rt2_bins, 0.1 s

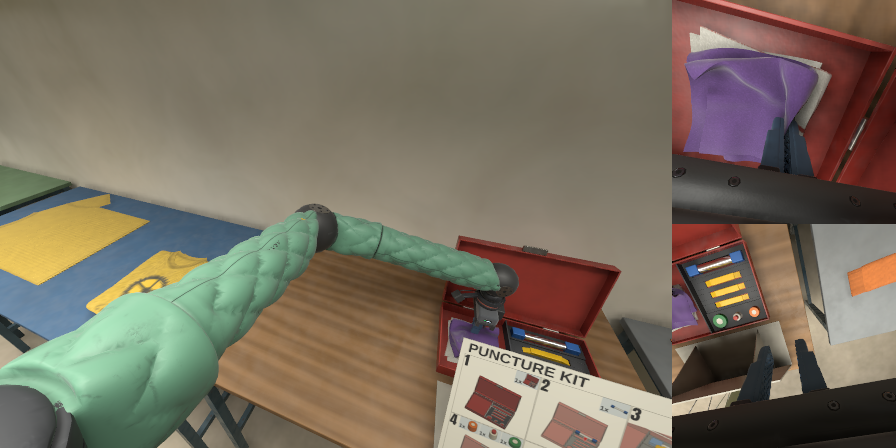R 627 -562 356, 0 0 -100, -4 -100 0, 26. L 741 -199 42, 0 0 -100, 100 -1 0, 3. Base. Camera 140 27 758, 77 29 -56, 35 -94 0

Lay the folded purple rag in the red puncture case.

0 128 128 128 128 128 128 194 128 128 128 128 128 128 255 128 128 128
